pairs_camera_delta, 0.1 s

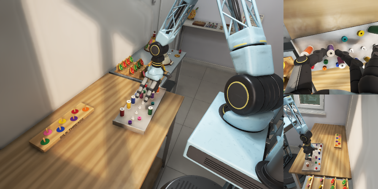R 69 -20 1141, -9 83 56, -57 41 -71, 25, tips 0 -25 176, 30 125 157, 0 23 178, -30 125 157. Camera 713, 6 -81 -58

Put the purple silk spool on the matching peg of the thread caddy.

grip=-17 thumb thumb_x=+0 thumb_y=+3 thumb_z=-1 index index_x=+0 index_y=-3 index_z=+2 middle middle_x=+0 middle_y=-5 middle_z=-1 ring ring_x=+0 ring_y=-3 ring_z=+2
